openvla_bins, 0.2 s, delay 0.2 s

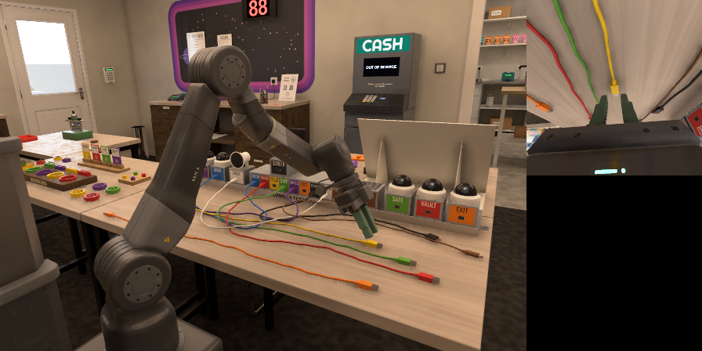R 274 142 910, 43 90 -4, 59 -25 77, 23. Base. Camera 453, -3 -96 -29

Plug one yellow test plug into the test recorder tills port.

128 136 131 128 127 126 53 128 128 128
